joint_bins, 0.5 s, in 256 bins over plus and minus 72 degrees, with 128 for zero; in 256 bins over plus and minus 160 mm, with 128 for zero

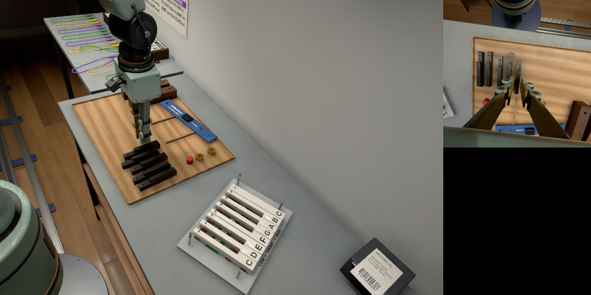R joints -5 19 141 -3 20 15, 490 31 89, 1 -2 -100, 12 99 -2, 20. Torso joints 25. Base. Camera 142 -604 732, 55 48 -69, 74 -66 13

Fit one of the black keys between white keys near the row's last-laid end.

128 129 129 130 126 126 28 128 128 128 128
